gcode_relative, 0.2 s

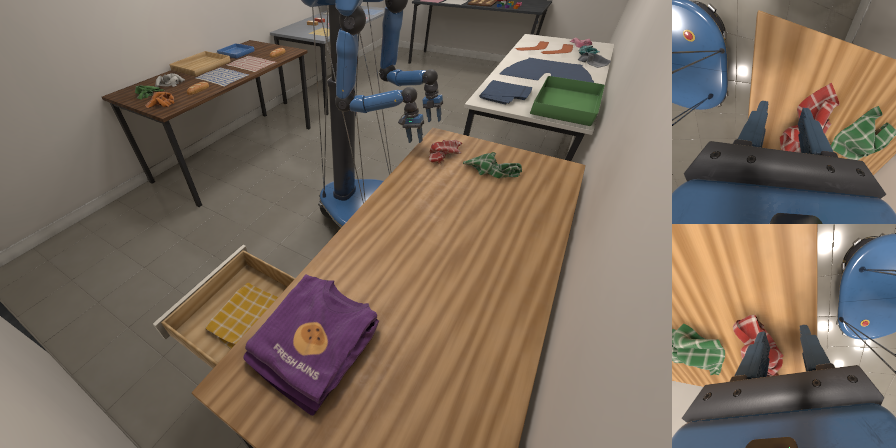R 402 -141 911, 26 1 -96, -96 -3 -26, 44. L 404 115 911, 26 0 -96, 96 3 26, 44. Base. Camera 933 -1644 1798, -42 60 -68, 84 54 -4

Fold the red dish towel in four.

T2 G91 G1 X3.1 Y0.6 Z-0.1 A-0.2 B0.3 C0.8 S44.1
